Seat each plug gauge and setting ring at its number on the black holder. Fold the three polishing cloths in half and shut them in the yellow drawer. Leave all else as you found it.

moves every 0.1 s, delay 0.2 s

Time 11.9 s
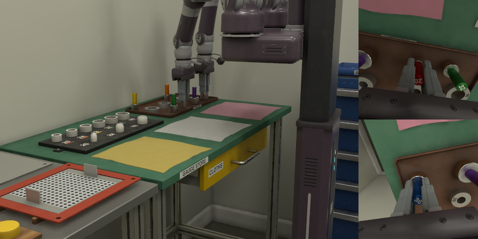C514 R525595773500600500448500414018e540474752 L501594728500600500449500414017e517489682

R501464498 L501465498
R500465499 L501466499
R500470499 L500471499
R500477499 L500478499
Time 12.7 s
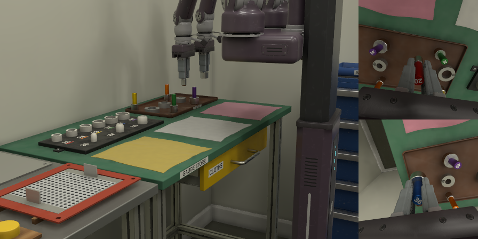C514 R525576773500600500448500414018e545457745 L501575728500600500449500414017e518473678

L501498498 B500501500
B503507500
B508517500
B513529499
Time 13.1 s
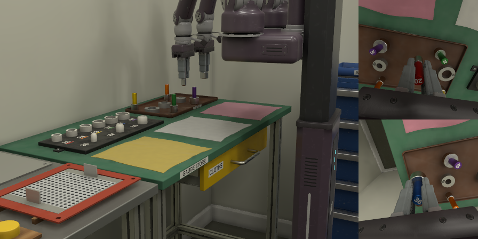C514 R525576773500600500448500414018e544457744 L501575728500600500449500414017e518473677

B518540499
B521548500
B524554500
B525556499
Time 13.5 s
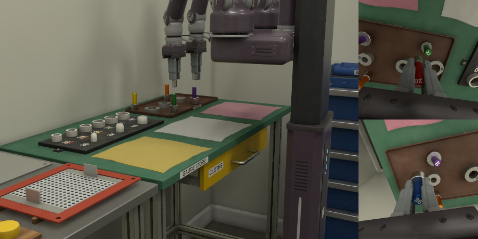C514 R511576760500600500448500414018e530457732 L487575715500600500449500414017e504472665

B525556499
B523553499
B520546500
B516537500
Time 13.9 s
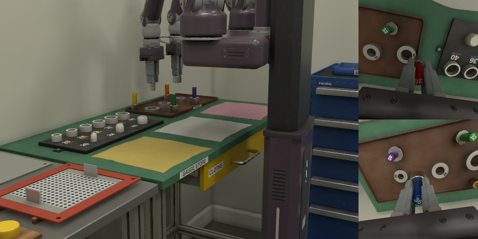C514 R491576743500600500448501414018e511457715 L467575698501600500448500414017e484473648

B512527500
B507515500
hold
hold
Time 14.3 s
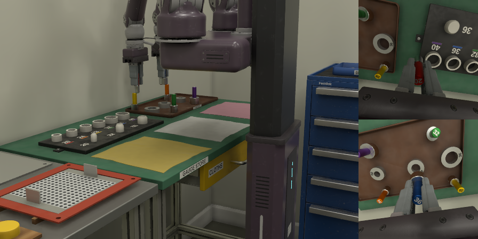C514 R481576733501600501448501415018e501457706 L456575688501600500448501414017e474473639

hold
hold
hold
hold
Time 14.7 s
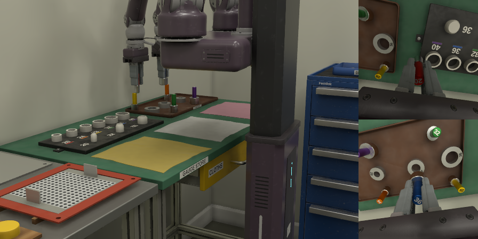C514 R482577735500600500448500415018e501457706 L457575690500600500448500414017e474473639

hold
hold
hold
hold
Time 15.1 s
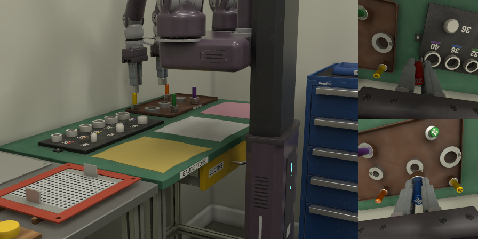C514 R481576734500600500448500414018e501457706 L457575689501600500448500414017e474473639

R499498496 L498499496
R497498493 L496499492
R494498489 L494499487
R492498486 L491499483
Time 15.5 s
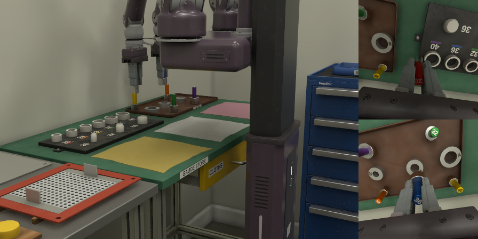C514 R480576732500600500448500415018e500457706 L456575687500600500448500414017e474472639

R490499482 L487499479
R487499478 L484500475
R485499474 L481500471
R484499473 L480500468
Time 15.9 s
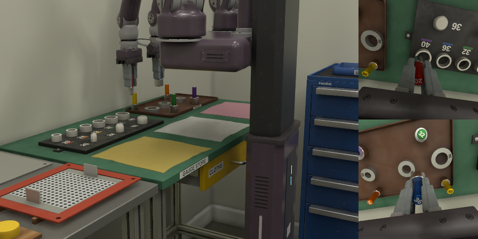C514 R475577724501600501448501414018e496456701 L449576678501600500448500414017e470469635

R483499472 L480500467
R483499470 L479500466
R483499470 L479500466
R482499471 L479500466
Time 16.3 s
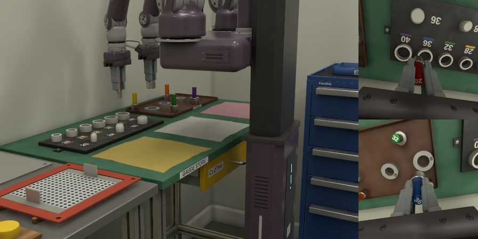C514 R468577714501600501448501415018e490456694 L441576666501600500448501414017e463465628

R482499471 L478500465
R482499470 L478500467
R482499470499500501500 L479501467
R483499471 L479500467
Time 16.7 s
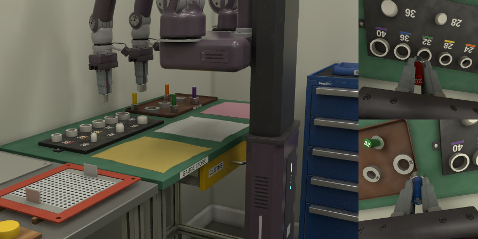C514 R460578702501600501448501415018e485456686 L431577651501600500448501414017e456462621

R482499471 L478500466
R482499471 L479500466
R482500471 L479500466500500501500
R483500471 L478500467
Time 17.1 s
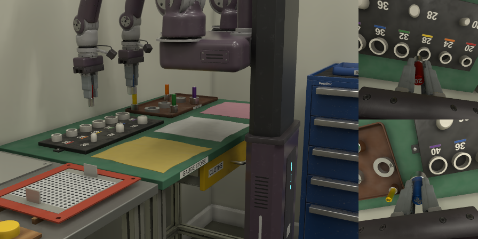C514 R452578689500600500448501415018e480457678 L421578637501600500448500414017e448461613

R483500471 L478501467
R483501471 L479501468
R484505473 L480503469
R484509476 L480506470
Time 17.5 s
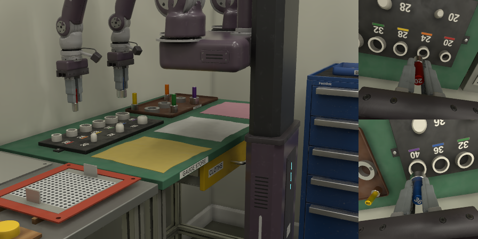C514 R444579677500600501448501415018e475459669 L411578622500600500448500414017e442462604

R487513480 L483510475
R491516485 L486514480
R496516491 L491516487
R498514496 L497516493
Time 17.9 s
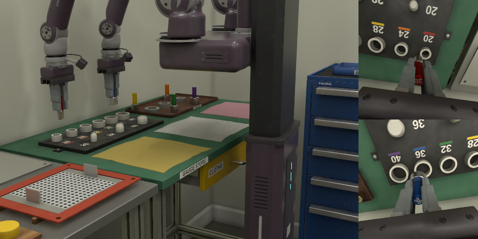C514 R438585668500600501448501415018e470466663 L403583611500600500448500414017e436466597

R500510499 L500512497
R502506500 L501507499
L501503500
hold
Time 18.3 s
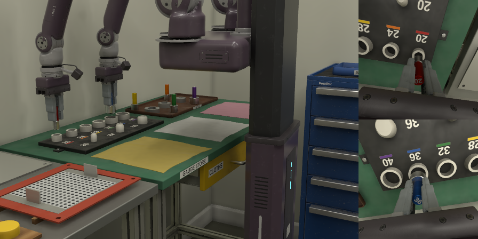C514 R437590667500600500448500415018e468470663 L401589609500600500448500414017e433471596

hold
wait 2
R501499501
R501499502 L502498501
L502498502
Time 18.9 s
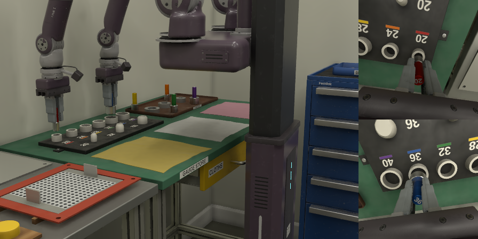C514 R437591667500600500448500415018e468470663 L401590609500600500448500414017e433471596

hold
hold
hold
R502501499500499500500 L501502499
R502503498 L501504499
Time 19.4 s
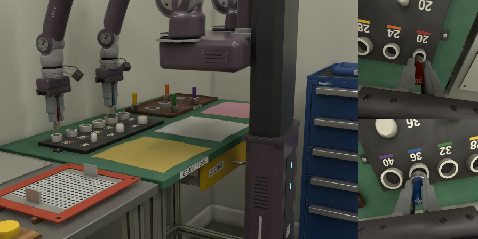C514 R437591667500600500448500414018e468470663 L401590609500600500448500414017e433471597

R501503498 L501505499501499500500
R501503498 L501505499
hold
hold
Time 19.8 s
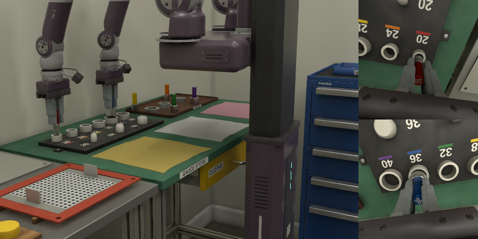C514 R437593667500600500449500414018e468472663 L401592609500600501449501414017e432473596

R501498500499500500500
hold
hold
L501499500
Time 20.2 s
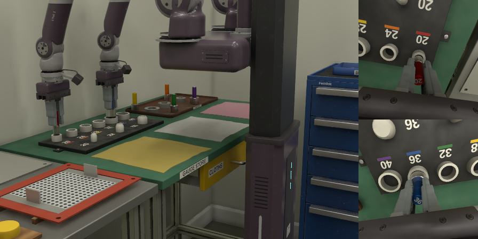C514 R437593666500600499449500414018e467472663 L401592609500600501449501414017e432473596

L501501500
L501503500
L501503500
L501503500
L501504500
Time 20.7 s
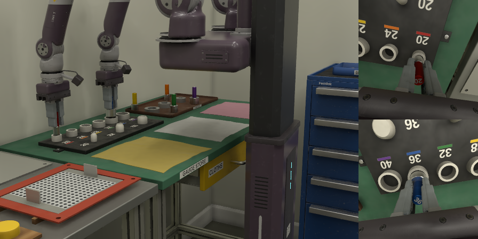C514 R437593666500600499449500414018e467472663 L401593609500600501449501414017e432475597

L501504500
L501504500
L502504500
L502503500
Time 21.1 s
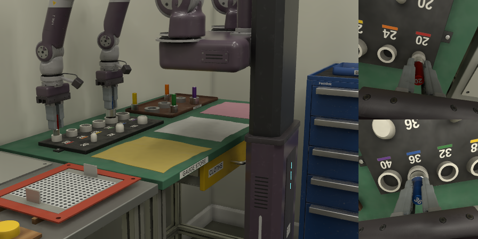C514 R437593666500600499449500414018e467472663 L401595609500600501449501414017e431477597

L501503500
L501504501
L501499500
hold
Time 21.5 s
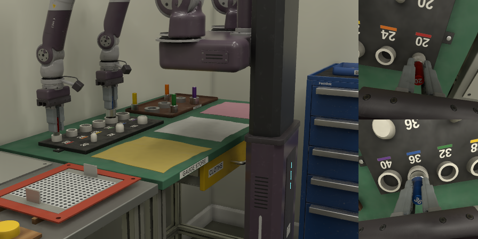C514 R437593666500600499449500414018e467472663 L401597609500600500449501414017e431478597

hold
hold
hold
hold
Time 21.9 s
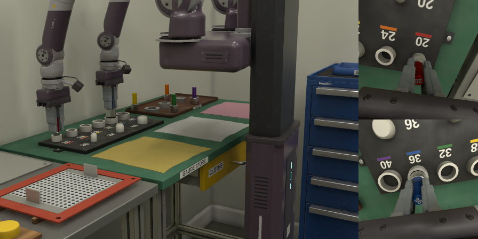C514 R437593666500600499449500414018e467472663 L401597609500600501449501414017e431478597

hold
R501500500
R501502500
R501503500
R501503500
R501503500
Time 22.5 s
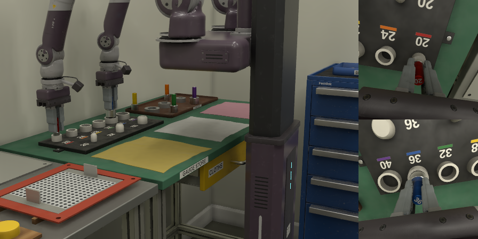C514 R437594666500600499449500414018e467473663 L401597609500600501449501414017e431478597

R501503500
R501503500
R502503500
R502503500
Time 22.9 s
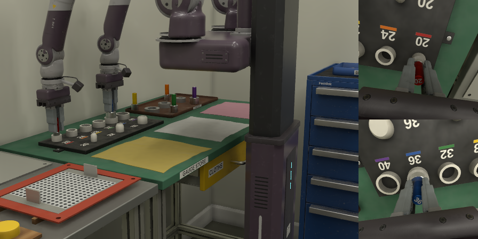C514 R437596666500600499449500414018e466475663 L401597609500600501449501414017e431478597

R501503500
R501503499
R501503500
R501503500
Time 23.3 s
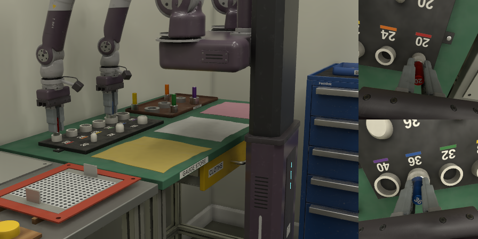C514 R437598666500600500449500414018e466477663 L401597609500600501449501414017e431478597

R501498500
hold
hold
hold
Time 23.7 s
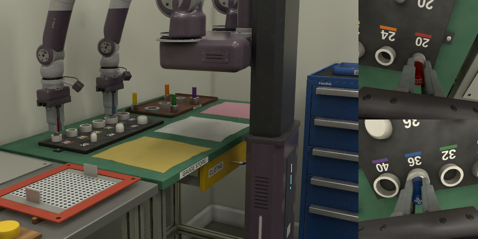C514 R437598666500600500449500414018e466477663 L401597609500600500449501414017e431478597

hold
hold
R501499500500500500526 L501499500500500500527
hold
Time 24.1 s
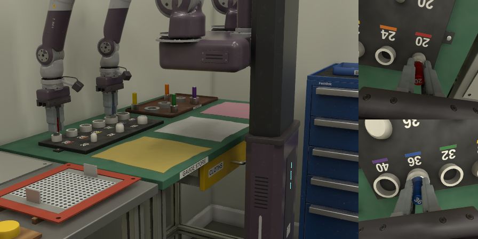C514 R437598666500600500449500414018e466477663 L401597609500600501449501414017e431478597

hold
hold
R502500500
hold
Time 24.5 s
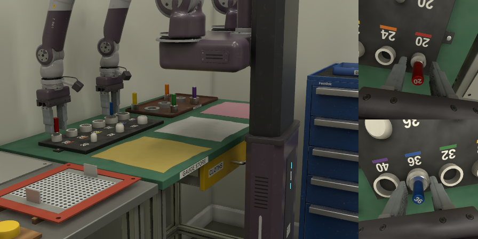C514 R437598666500600500449500414044e466477663 L401597609500600501449501414044e431478597

hold
R501499500
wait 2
R501497500 L501498500
R501494500 L501496500
R501489500 L501494500
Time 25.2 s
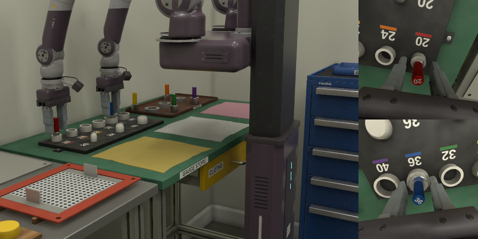C514 R437598666500600500449500414044e466477663 L401597609500600501449501414044e431478597

R501485500 L502492500
R501480500 L502489500
R501476500 L501486500
R502472501 L501484500
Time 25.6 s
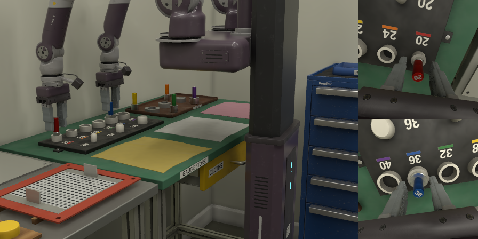C514 R437590666500600500449500414044e468471663 L401593609500600501449501414044e432475597

R504470502 L501483500
R509471509 L501482500
R516476517 L501480500
R522487524 L501479499
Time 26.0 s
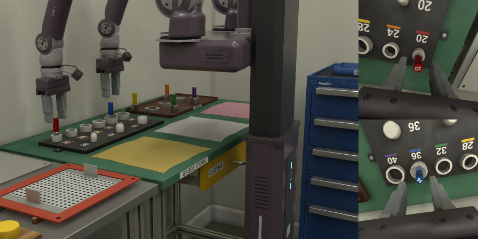C514 R439579668500600500449500414044e473461664 L401587609500600501449501414044e434469596

R525496529 L501479497
R527500531 L500480493
R528501530 L499483489
R528500531 L499487484
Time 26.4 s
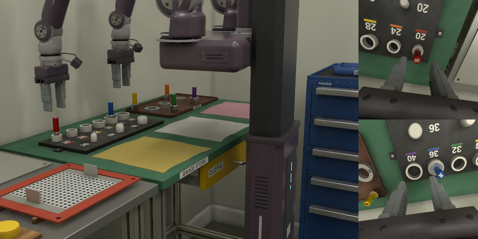C514 R449576680500600499449499414044e479456672 L401578607500600501449501414044e436462593

R528501530 L499492481
R527501530501500500500 L498496479
R527501531 L499498479
R528501531 L499499479
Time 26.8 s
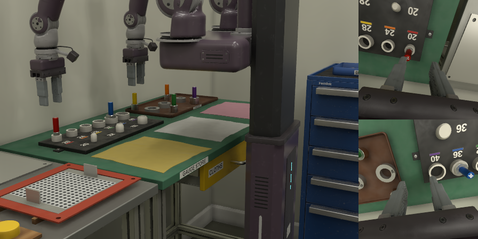C514 R462577695500600499449499414044e485454682 L400574598500600501449501414044e437459588

R528501531 L498499479
R528501531 L498498478
R528501531 L499498478
R528501531 L499499479
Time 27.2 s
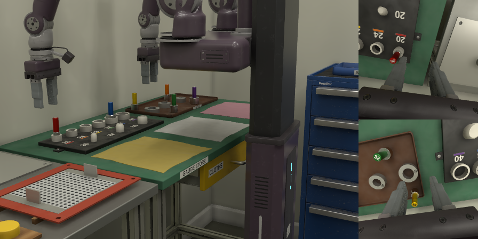C514 R474577708500600499449499414044e492454692 L399574589500600501449501414044e436458582

R528501531 L498499479
R528501531 L498499479
R528501531 L499499479
R528501531 L499499479
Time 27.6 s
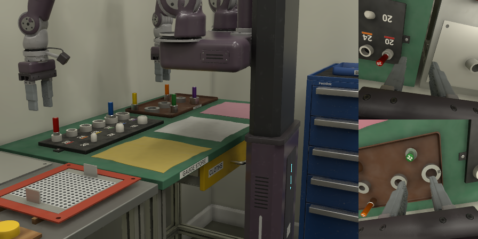C514 R485578720499600499449499414044e501455701 L398574581500600501449501414044e435458576

R528501531 L498498478
R527500531 L498498478
R527500530 L498499479
R527501530 L498499479
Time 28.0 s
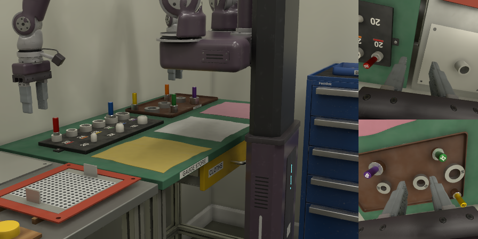C514 R497578733499600499449498414044e510456709 L397574571500600501449501414044e434458570

R526501528501500499500 L499499480
R524502527 L499499482
R521504524 L499499483
R517508520 L499499484
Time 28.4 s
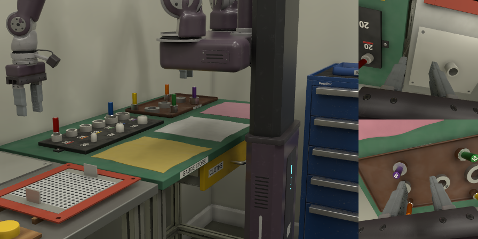C514 R508579745500600499449499414044e518459715 L396573563500600500449501414044e434458565

R513513514 L499499486
R509515509 L499499488
R504514504 L499499491
R502510501 L500499494
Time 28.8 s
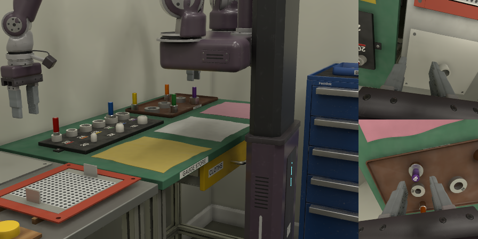C514 R513584752500600499449499414044e522465720 L395573557500600500449500414044e434459561

R501505500 L500499496
R501502499
hold
hold
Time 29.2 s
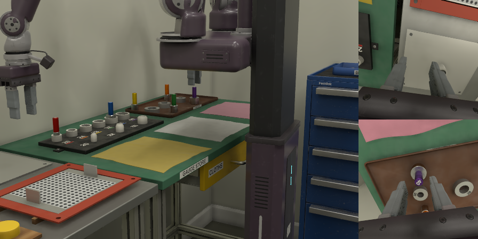C514 R514587752500600499449499414044e521468721 L395573555500600500449500414044e434459560

hold
hold
R500499499
hold
hold
R501499499
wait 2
R501502499
R501506499
R501510499501501500500
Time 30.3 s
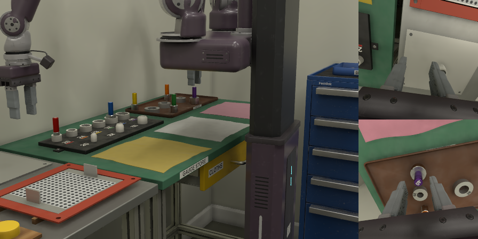C514 R514588752500600499449500414044e521468721 L395573555500600500449500414044e434459561

R501512499
R500513499
R500513500
R501514499
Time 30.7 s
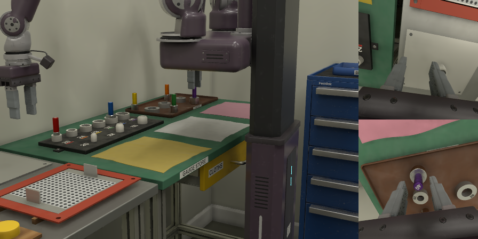C514 R514592752500600500448500415044e521472723 L395573555500600500449500414044e434459561

R501513499
R501510499
R501507500
hold
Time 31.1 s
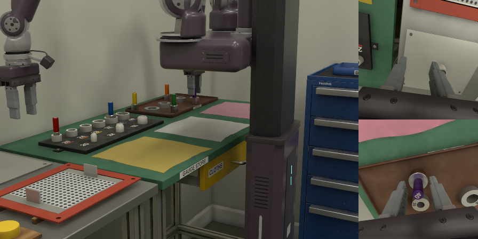C514 R514599752500600500448500414044e520477725 L395573555500600500449500414044e434459561

R500500499
R500499499500500501460
R501499499500500501460
R501499499500500500464
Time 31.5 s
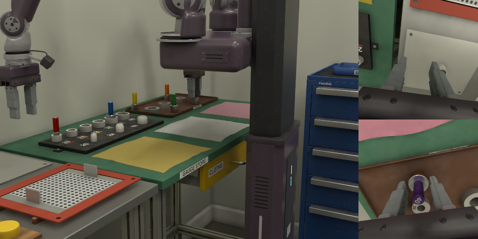C514 R513600752500600500448500414044e520478725 L395573555500600500449500414044e434459561

hold
hold
L501500499500501500500
hold
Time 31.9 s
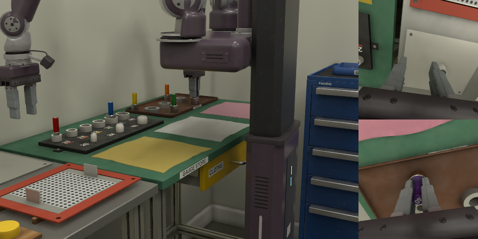C514 R514600752500600500448500414018e520478725 L395573555500600500449500414044e434459561

hold
hold
R501497499
R501493499
R501488500 L501499499
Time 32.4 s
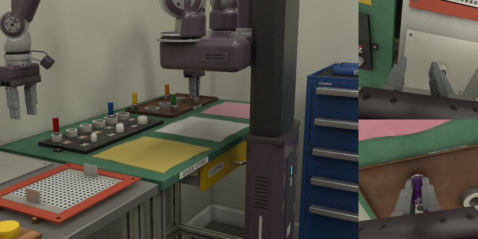C514 R514600752500600500448500414018e521478725 L395573555500600500448500414044e434459561

R500483500
R500477499
R501473499
R501469499
